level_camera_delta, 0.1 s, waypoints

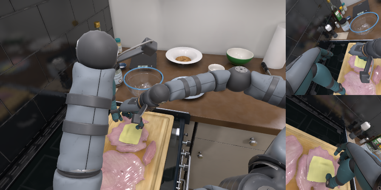R -79 528 461, -8 100 5, -85 -9 51, 40, tips 15 10 117, 15 87 120, 7 43 74, -10 40 66, -22 39 60. L -111 315 348, 0 100 0, 49 0 -87, 96, tips 15 12 123, 21 -106 124, 4 -106 125, -13 -107 122, -28 -104 102. Camera 594, -3 64 77, 100 5 0

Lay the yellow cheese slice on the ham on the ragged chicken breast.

R530460490500500500529t501480506i500518504m500500500r500500499l501500499 L500500500500500500500
